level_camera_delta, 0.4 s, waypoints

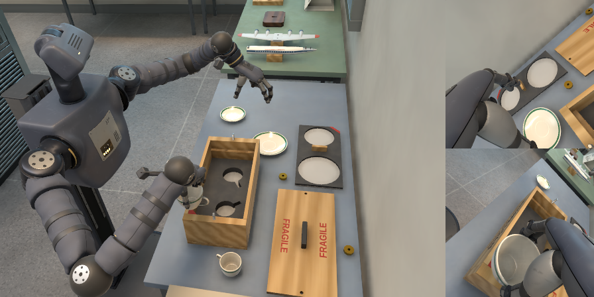R -159 831 761, 0 100 -1, 6 1 100, 71, tips 15 4 124, 24 90 125, 6 90 125, -10 41 57, -21 41 52. L 52 756 1139, 0 100 0, -96 0 29, 96, tips 15 12 123, 23 -106 124, 6 -106 125, -10 -40 67, -21 -39 60. Base. Camera 1054, -5 66 75, 100 7 0

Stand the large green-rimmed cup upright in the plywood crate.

R557488610501537499486t500514500i500492500m500493499r500502498l500501499 L500500500500500500500t500500500i500500500m500500500r500500500l500500500 B500500500
